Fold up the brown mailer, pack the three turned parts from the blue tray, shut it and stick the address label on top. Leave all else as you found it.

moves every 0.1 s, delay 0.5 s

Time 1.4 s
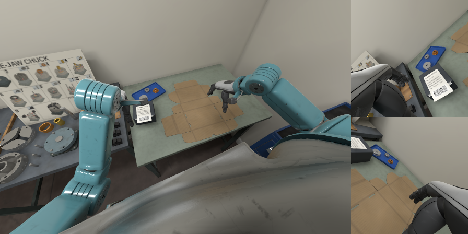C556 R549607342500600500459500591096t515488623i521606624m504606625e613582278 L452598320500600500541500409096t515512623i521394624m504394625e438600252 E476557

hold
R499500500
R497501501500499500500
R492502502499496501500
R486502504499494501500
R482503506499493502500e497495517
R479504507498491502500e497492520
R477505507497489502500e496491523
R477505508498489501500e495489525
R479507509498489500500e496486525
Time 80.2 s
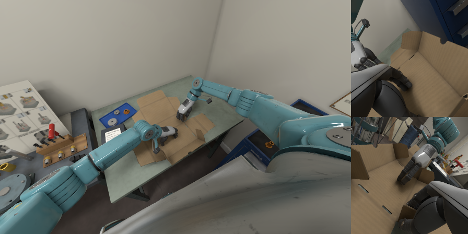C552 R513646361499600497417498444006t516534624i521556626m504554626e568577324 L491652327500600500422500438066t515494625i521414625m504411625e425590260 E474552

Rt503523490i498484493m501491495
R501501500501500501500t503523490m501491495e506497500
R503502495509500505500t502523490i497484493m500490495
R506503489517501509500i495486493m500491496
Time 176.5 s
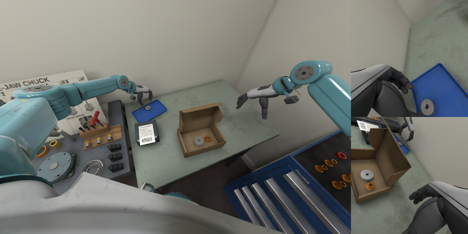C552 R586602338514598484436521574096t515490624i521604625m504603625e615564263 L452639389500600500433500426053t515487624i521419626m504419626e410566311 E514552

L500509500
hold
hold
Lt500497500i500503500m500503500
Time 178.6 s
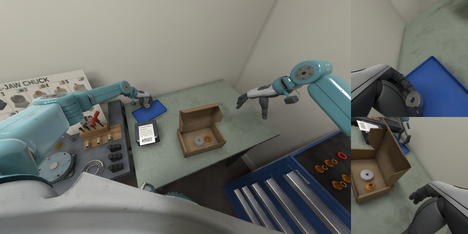C552 R586602338514598484436521574096t515490624i521604625m504603625e615564263 L452641389500600501431501428028t515476624i521432626m504434625e409565311 E514552

L512493483500499500500
L524486465500498500500
L530482455500497500500
L530483454499497500500
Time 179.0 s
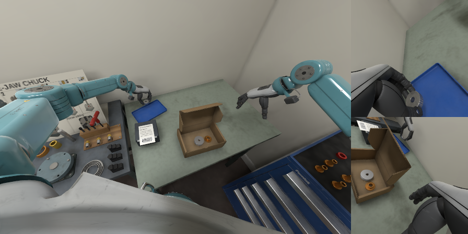C552 R586602338514598484436521574096t515490624i521604625m504603625e615564263 L452636389500600500431500428028t515476624i522433626m504434625e408563311 E514552

L530486454499497500500
L529489454499497499500t504478494
L529493453500498499500
L529496453
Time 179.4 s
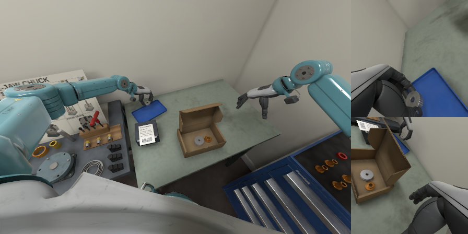C552 R586602338514598484436521574096t515490624i521604625m504603625e615564263 L458633380500600501432500427028t514476624i522433626m504434625e400557308 E514552

L529499452
L529501452499499500500
L528502452e511512504
L528501453e514513506
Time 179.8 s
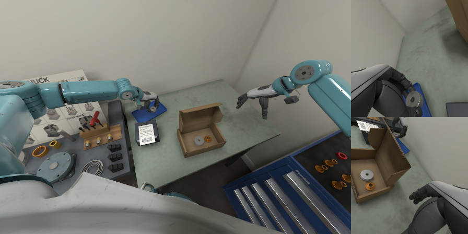C552 R586602338514598484436521574096t515490624i521604625m504603625e615564263 L470627361500600500435500424028t515476624i522433626m504434625e396557305 E514552

L528502452e518516506
L528502452
L529501453
L531501455500499500500
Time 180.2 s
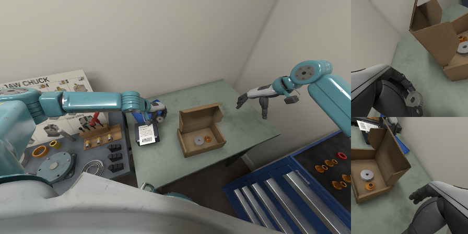C552 R586602338514598484436521574096t515490624i521604625m504603625e615564263 L484627338500600500436500423028t515476624i522433626m504434625e398562305 E514552

L536498467500495500500
L540496482500489500500e554521509
L539498504500480500500e557517507
L535503521500472500500e554515502
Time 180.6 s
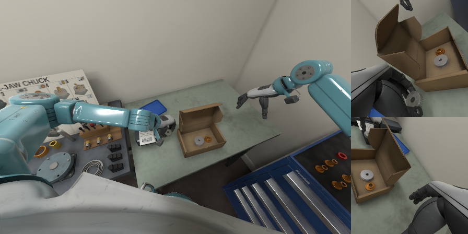C552 R586602338514598484436521574096t515490624i521604625m504603625e615564263 L494628321500600500436500423028t515476624i522433626m504434625e407570308 E514552

L527516528499471500500e545516496
L520530528500475500500e535517491
L510544522500484500500e520518488
L503548515501492500500e508516487
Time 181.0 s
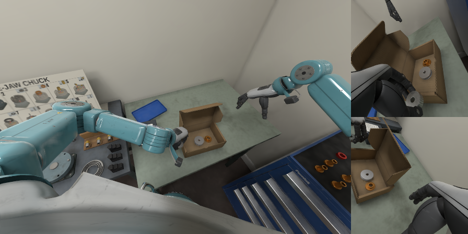C552 R586602338514598484436521574096t515490624i521604625m504603625e615564263 L511627311500600500449500414028t515476624i522433626m504434625e427579311 E514552

L499537508e501511491
L498522503
L499514500
L499512500t503483496i498512497m500504499
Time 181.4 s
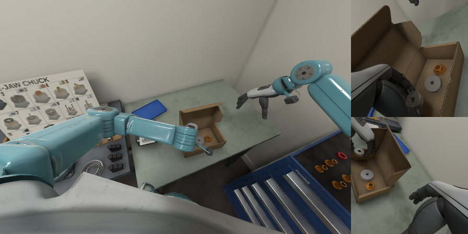C552 R586602338514598484436522574096t515490624i521604625m504603625e615564263 L520635320500600500480499402028t515476624i522433626m504434625e443586308 E514552

L500508500t501494499i499504499m500501500
Lt500501500i500499500m500499500
Li501499500m500499500
Lt500501500i501498500m500498500
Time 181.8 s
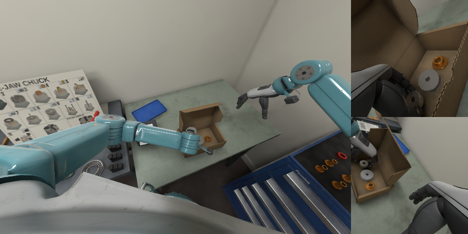C552 R586602338514598484436521574096t515490624i521604625m504603625e615564263 L520649323500600500484500401028t515476624i522433626m504434625e443589305 E514552

Lt500502500i500498500m500497500
Lt500505500i500493500m500493500
Lt500507500i499490500m500491500
Lt500505500i499490499
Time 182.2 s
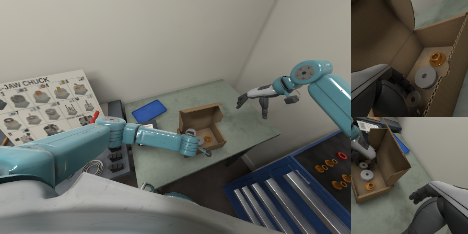C552 R586602338514598484436521574096t515490624i521604625m504603625e615564263 L520651323500600500484500401031t516478624i522431626m504433625e444590304 E514552

Lt500502500i498493499
Li499499500
Li500503500
L500497500
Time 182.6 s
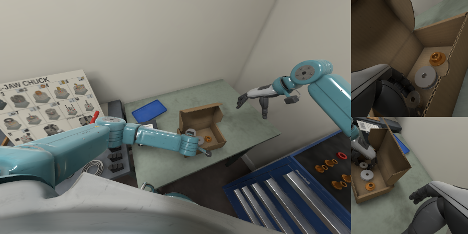C552 R586602338514598484436521574096t515490624i521604625m504603625e615564263 L520651323500600500484500401039t516481624i522427626m504428625e443590304 E514552

L500480498
L501462496e498488510
L499454492500504500500e495484513
L495455488500508500500e490483513
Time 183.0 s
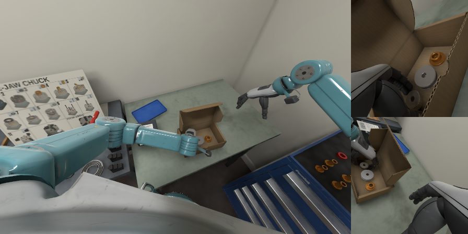C552 R586602338514598484436521574096t515490624i521604625m504603625e615564263 L520651323500600500484500401049t515484624i521419625m504422625e443590304 E514552

L488464481500516500500
L482473476500523500500
L478485472499527501500
L479492474499527500500
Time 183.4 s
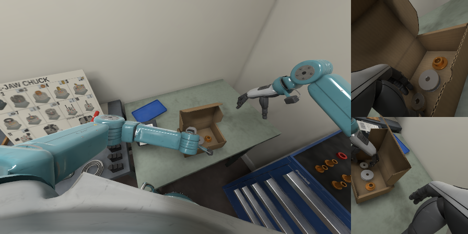C552 R586602338514598484436521574096t515490624i521604625m504603625e615564263 L520641322500600500483500401047t515484624i521422625m504422625e442586307 E514552

L486497483499517500500
L495499494500506500500
hold
hold
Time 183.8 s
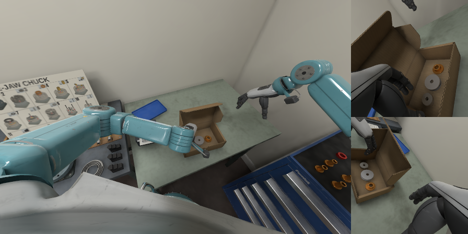C552 R586602338514598484436521574096t515490624i521604625m504603625e615564263 L514627313500600501459501409047t515484624i521422625m504422625e431580311 E514552

hold
R480492502501507501500 L490501496499491495500t500503500i500498500m500497500e490503495
R460484504502513502500 L481502492498482490500i500497500
R448481507502511501500 L480502495497477488500t500505500i500495500m500495500
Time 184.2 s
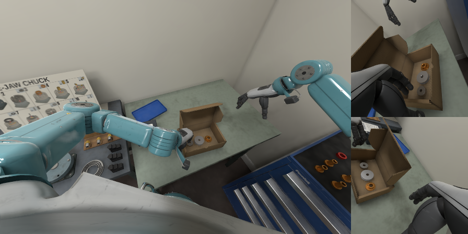C552 R586602338514598484436521574096t515490624i521604625m504603625e615564263 L510626308500600500441500419047t515484624i521422625m504422625e425578310 E514552

R447483509501506500500 L486502502497476488500t500502500i500498500m500498500
R448486508500503500500 L491503509497477488500t500505500i500495500m500495500
R448488505 L494503512498477488500t500502500i500498500m500498500
R446491498 L495503513498477488500t500506500i500494500m500494500e495510489
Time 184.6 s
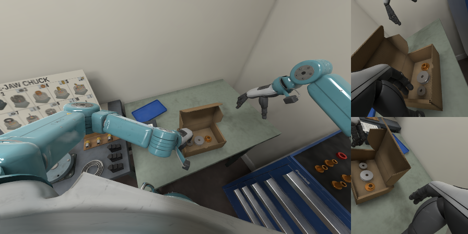C552 R580600339512598484440520578096t515490624i521604625m504603625e613564265 L507626306505600500448502415050t515485624i521421625m504421625e420580308 E514552

R446493494 L496503514498476488500t500502500i500498500m500498500e498510490
R447495491 L497504515498476488500t500507500i500494500m500494500e500510490
R450499490 L500506515497478488500t500502500i500498500m500498500e503512490
R468513493 L507510518498481490500t500506500i500494500m500494500e510513492
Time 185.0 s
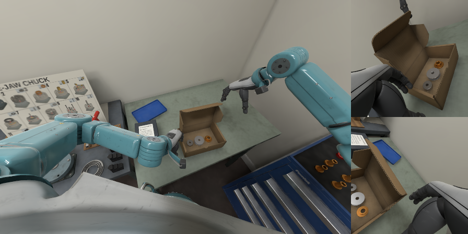C552 R559593342510598484448519583096t515490624i521604625m504603625e603563275 L502627308522597500480504402059t515490624i521416625m504416625e415586301 E514552

R488527497 L514515519499484492500e517513495
R500535500 L513517513499491495500
R502534498 L506516505
R503520488499500500500 L500510500
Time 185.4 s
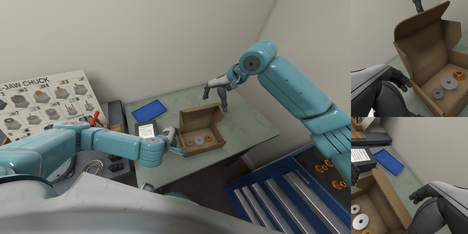C552 R536591340510598484447519583096t515490624i521604625m504603625e593563282 L502629314538592507514502401069t515495625i521411625m504411625e415590297 E514552

R506506477
R509500472497498499500 L501506499500500501500
R509500472496495498500t500502501 L501505499t497499500
R506502478496494498500i500497501m500499500
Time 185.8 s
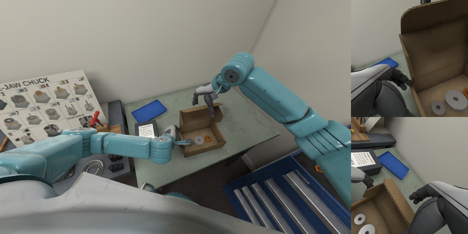C552 R531602338510598484448519583096t515490624i521604625m504603625e591569280 L506634320545588512532497405077t515499625i521407625m504407625e419594295 E514552

R505505483498494499500t500504501i500499500m500497500
R504507486499494499500t500504501i500497501m500499500 Lt497499500
R504508487500494500500t500506501i501496501m500499500 Li499500501
R503509490501494502500t500506501i501496501m500498500
